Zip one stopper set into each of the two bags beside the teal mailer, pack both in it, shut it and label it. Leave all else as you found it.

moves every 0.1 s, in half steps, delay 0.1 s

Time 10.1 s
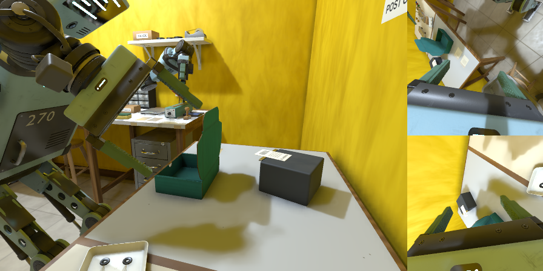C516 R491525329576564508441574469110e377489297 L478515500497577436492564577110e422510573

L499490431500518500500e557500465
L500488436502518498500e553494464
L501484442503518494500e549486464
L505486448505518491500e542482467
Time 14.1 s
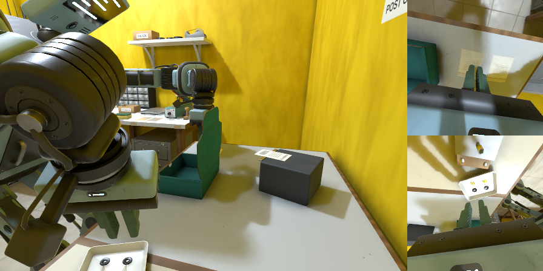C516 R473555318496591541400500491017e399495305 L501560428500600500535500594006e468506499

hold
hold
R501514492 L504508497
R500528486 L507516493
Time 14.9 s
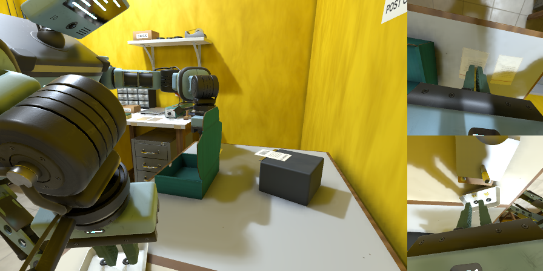C516 R473564314496591541400500491017e400498305 L502565426500600500535500594006e468508496

R500518500e502510500 L500510500
R500510500
R500504500 L500502500
hold
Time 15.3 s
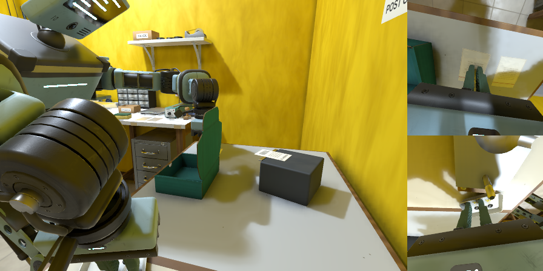C516 R473568314496591541400500491017e401500306 L502567426500600500535500594006e468510495

hold
hold
R500504500 L500502500
R500506500 L500504500
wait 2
R500504500
R500500500500500500492 L502502500
hold
L500502500
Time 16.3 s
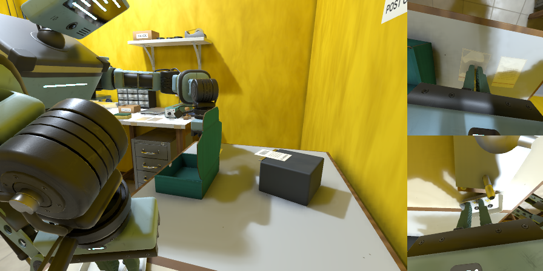C516 R473568314496591541400500491017e401500306 L502567426500600500535500594006e468510495

R500500502500500500497
R500498502
R500490500 L494502503500510500500
R500476502 L487502506500522502500
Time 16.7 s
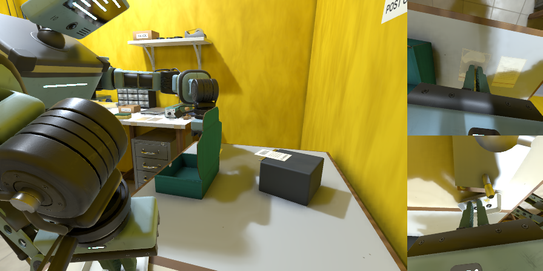C516 R473568314496591541400500491009e401500306 L502567426500600500535500594006e468510495

R498458512500502500500 L483502508500538502500
R497444526500506500500 L479502509500550500500e500496518
R493438552500510500500 L476502511500556500500e499494520
R490436577500514500500 L477502509500560500500e500498518
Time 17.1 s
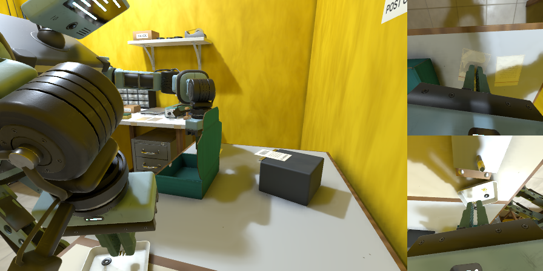C516 R473559317498591541400500493009e398496304 L499567428500600500558500581006e468510499

R490440595500516502500 L479502509500560500500e500500516
R489446603502516502500 L481502510500560502500e500500514
R492462610502516500500e492470501 L483502508500560502500e500500512
R491480616502518500500e503474508 L485502508500560500500e498500514
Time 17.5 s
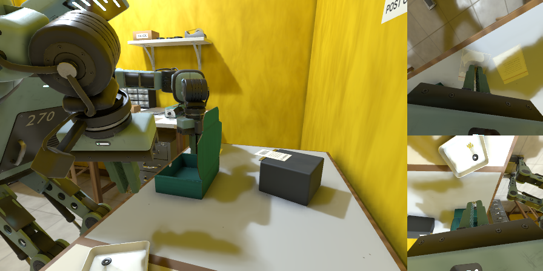C516 R470545340503591540400500506009e393487303 L493567430500600500591500542006e468509503

R493490620502518500500e514476514 L487502506500560500500e498498512
R495496620500518500500e522476519 L489502507500560500500
R495502616500518500500e531474526 L491502505500560500500
R500510615502518500500e540476533 L496502503500560502500
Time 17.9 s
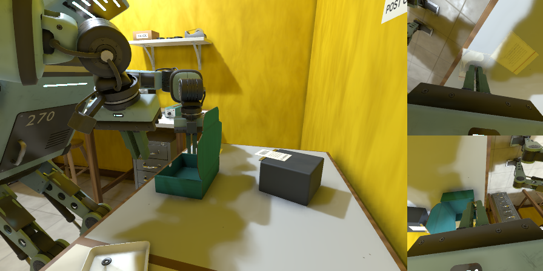C516 R469543363508592540402500518009e396483306 L491567431500600500600500503006e467509505

R508528610502518500500e555486543 L498502502500554502500
R517546601502516500500e564492552 L500500500500548500500
R523560592502516500500 L502496500500534500500
R524566580500516500500 L502490500500518500500
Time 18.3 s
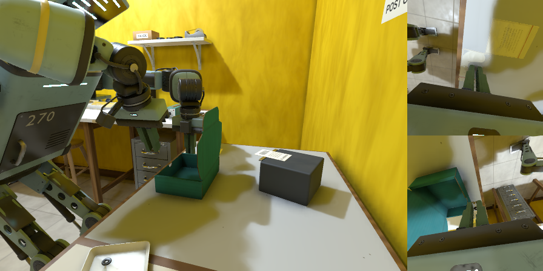C516 R470549387513591539405500531009e407478315 L490567432500600500592500462006e467509506

R517564555500510500500 L500484498496506501500
R510556530500506500500 L497482496492500503540
R507544511e518512516 L491488489481500510540
R502532502 L486494480470500516540
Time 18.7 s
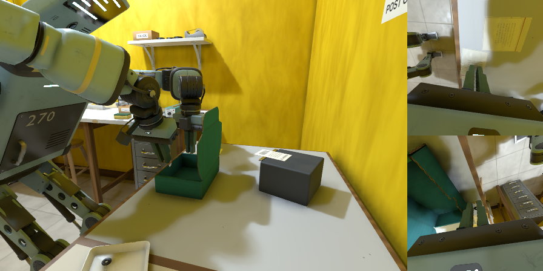C516 R474562400515592537408500539009e418482325 L490564432499600497589500454007e467508507

R500520500 L483496478461498521540
R500512498 L481494475459500521528
L484494480464500518500
R500500500 L490498485472500515500
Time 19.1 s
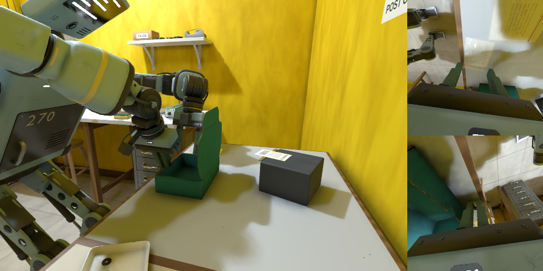C516 R474567400516591537408500539009e420484326 L486563427485594471589500454064e466515514

L493506491485500508500
L497512496494500503500
L500514498
L500514500
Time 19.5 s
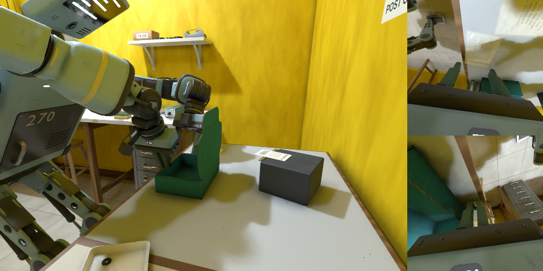C516 R474568400516591537408500539009e420484326 L485563425479588458589500454064e464520518

hold
hold
hold
R500502500
R500504500
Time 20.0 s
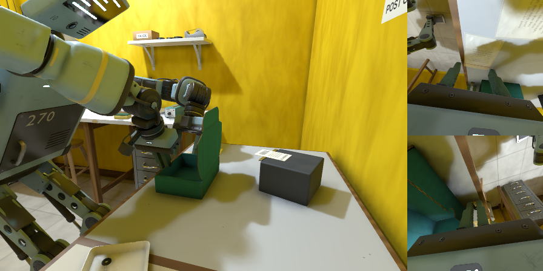C516 R474567400516591537408500539009e420484326 L485565425478588458589500454064e464521518

R500504500
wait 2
R500502500
R500504500
R500504500
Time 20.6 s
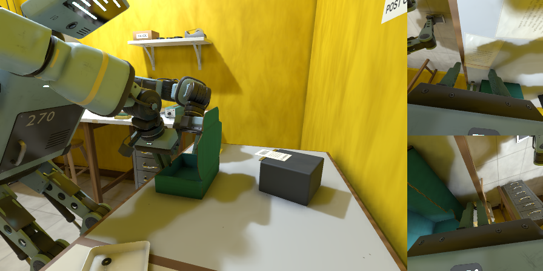C516 R474568400516591537408500539009e420484326 L485565425478588458589500454064e464521518

hold
hold
R500504500500500500508
hold
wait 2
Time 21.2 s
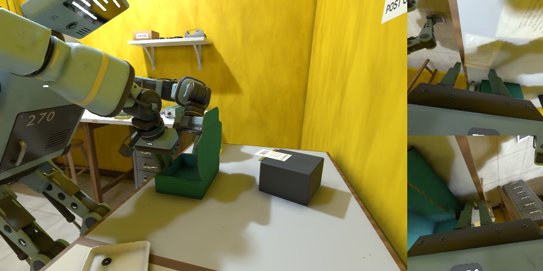C516 R474568400516591537408500539017e420484326 L485565425478588458589500454064e464521518

R498502502511500495500
R498500502530500488500
R498498500532500488491 L500500500
R500498498517500494500
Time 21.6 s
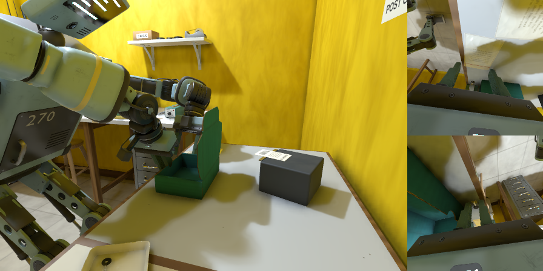C516 R474568401520586547408500539017e417488321 L485565425478588458589500454064e464521518

hold
hold
R500498502
R501494504
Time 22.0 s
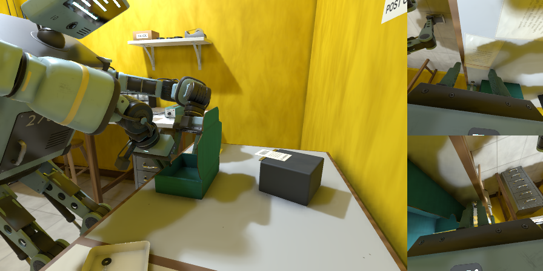C516 R474568400522582553408500539010e415492318 L485565425478588458589500454064e464521518

R506492515e510488513
R512492530500504500500
R515494540500506500500
R518498549500508500500
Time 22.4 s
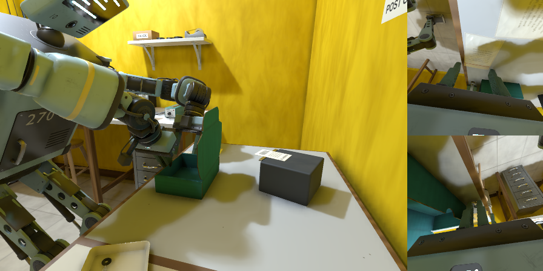C516 R475566404523582553408500540010e417489321 L485565425479588458589500454064e464520518

R520500549500508500500
R517504542500506500500e525486539
R514506530e520490533 Le502498502
R510506517e512496520
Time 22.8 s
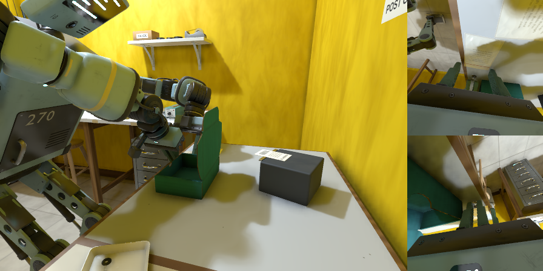C516 R480567415526582551411500545010e425487332 L485565425478588458589500454064e464520518

R505504509e507504509
hold
hold
hold
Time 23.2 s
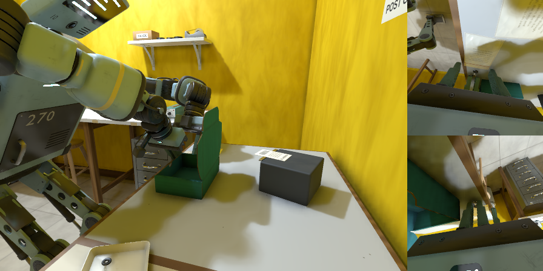C516 R481567417526582551411500545010e425487333 L485565425479588458589500454064e464520518

hold
R500500502500494500500 L500504498500492500500
R502500502500488500500 L502506496500488500492
R502500502 L502504498500492500500
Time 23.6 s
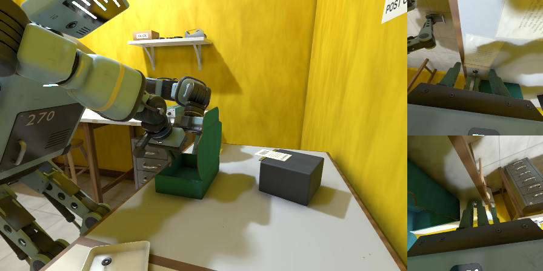C516 R481567417524582552409500542010e426489332 L485566424480588457590500457063e464520518

L500502500
hold
hold
L500502500502500502493
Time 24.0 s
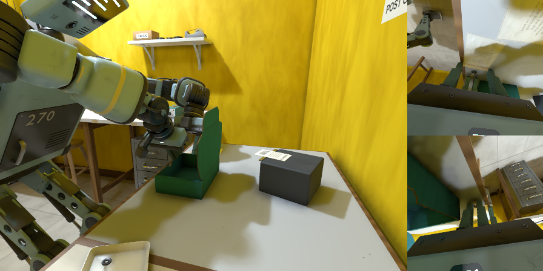C516 R481567417523582553409500540010e426490332 L485566424481588457591499459056e464520518

hold
L498502500500500500500
L498502500500500500496
hold
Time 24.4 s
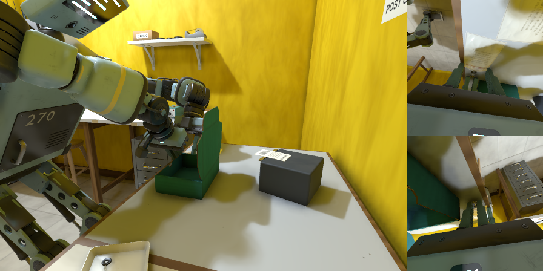C516 R481567417523582553409500540010e426490332 L485566424481588457591500460049e464520518

hold
hold
hold
hold
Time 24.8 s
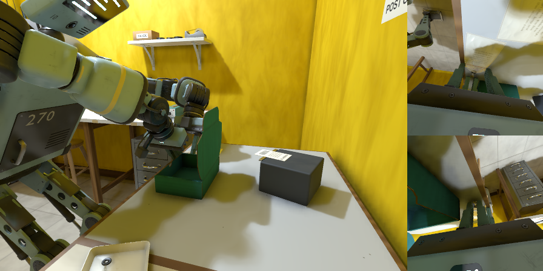C516 R481567417523582553409500541010e426490332 L485566424481588457591500460045e464520518

R503500508
R508500519
R509500523
R509500521
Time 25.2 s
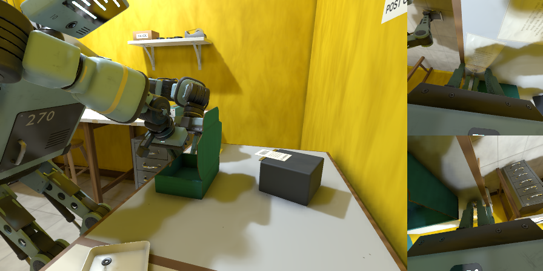C516 R482567419523582553409500540010e427490334 L485566424481588457591500460045e464520518

R506500513
hold
hold
L498502500500500500511
hold
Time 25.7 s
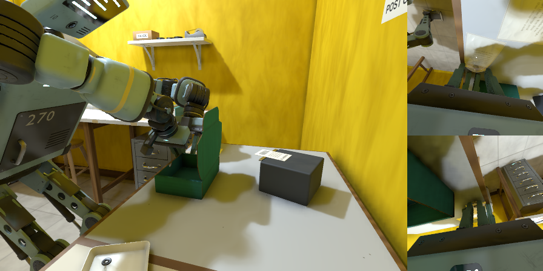C516 R483567422523582552409500541010e428490336 L485566424481588457591500460045e464520518

hold
hold
L502500500
L505492509500502500500
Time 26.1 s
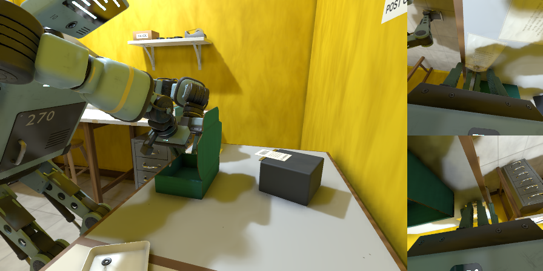C516 R483567422523582553409500541010e428490336 L485566424481588457591500460056e464520519

L512482520
L518484535
L519494543500502500464
L512500530
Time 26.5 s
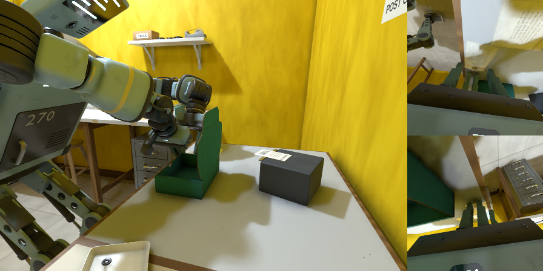C516 R483567422523582553409500541010e428490336 L488563431481588457591500458046e463519523

hold
hold
L500502500
L500510500
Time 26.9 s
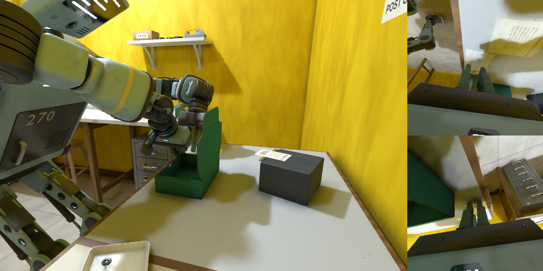C516 R483567422523582553409500541010e428490336 L489563432481588457591500458020e462519524

L500518502
R498500502 L500514502
R496500503500504500500 L498504502500502500500
R489500511500508500500 L489502505500506500500
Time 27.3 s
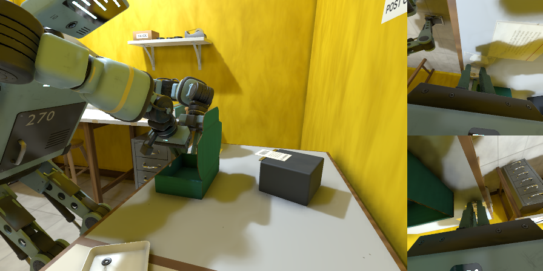C516 R483567422523582552409500541010e428490336 L489566433481588457591499458020e462520524

R482500516500510500500e503460523 L483502510500510502500e499496510
R480500518500512500500e503458527 L480502512500512502500
R482500516500512500507e501470520 L481502510500510500500
R489500511 L487502506502506500500
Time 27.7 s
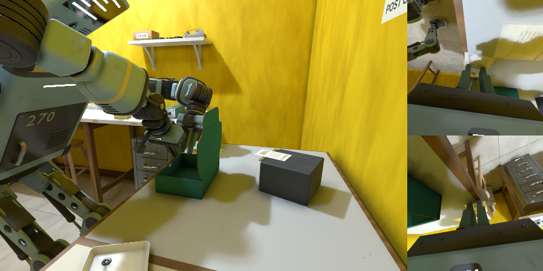C516 R479567425528582550412500548010e429483340 L485566435477588458587500451020e462520525

R498500504500502500500
hold
R500500500 L500502500500500500500
R499496496 L500500500
R495490489 L500496498500500498500
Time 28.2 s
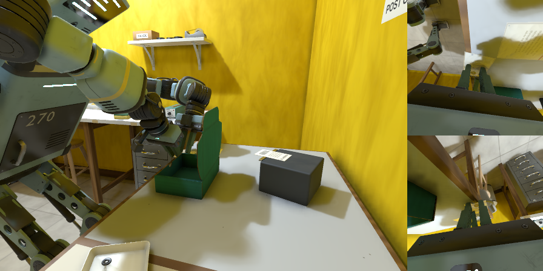C516 R478567426529582550413500550017e429481342 L484566435476588459587500450020e462520526

R490482481500502500500 L494490497498496486500
R489474472498504502500e481490471 L488484497494494471500
R495468473495510505500e482494469 L480484497490490454500
R501470480493516507500e488486486 L476488495487486444500
